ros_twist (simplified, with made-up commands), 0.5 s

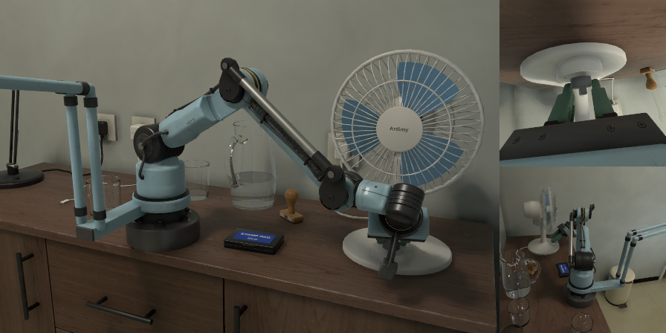R 469 65 59, -17 80 -58, -98 -21 0, 31. Camera 586 -836 422, -40 88 -25, 91 42 0

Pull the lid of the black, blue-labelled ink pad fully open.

twist: {linear: {x: 0.000, y: 0.000, z: 0.000}, angular: {x: 0.00, y: 0.00, z: 0.00}}
gripper: {position: 0.048}
